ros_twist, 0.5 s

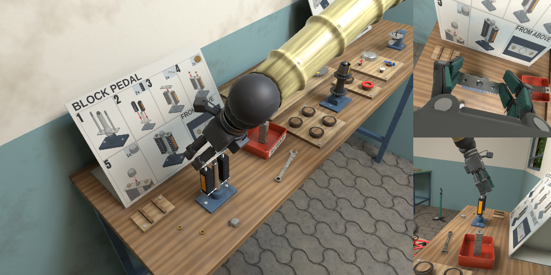R 742 -184 168, 49 -22 -84, -41 -91 0, 83. Camera 525 293 667, 31 -68 -66, -93 -37 -6

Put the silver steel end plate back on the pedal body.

twist: {linear: {x: -0.007, y: -0.007, z: -0.012}, angular: {x: 0.00, y: 0.00, z: 0.00}}
gripper: {position: 0.073}
